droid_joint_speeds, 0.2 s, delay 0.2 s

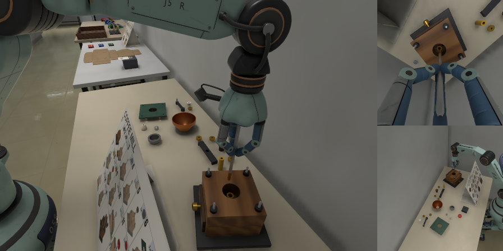R joints 20 28 66 3 77 -30, 531 -194 1009, -1 0 -100, 99 16 -1, 1, tips 0 -9 146, 7 4 146, -8 4 146. Torso joints 186. Base. Camera 316 -457 1303, 30 76 -57, 93 -37 -1

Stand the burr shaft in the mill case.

[0.01, 0.02, -0.01, 0.00, -0.01, -0.01, 0.95, 0.000, 0.000, 0.000, 0.000, 0.000, 0.000, 0.000, 0.000, 0.000, 0.000, 0.000, 0.000, 0.00]
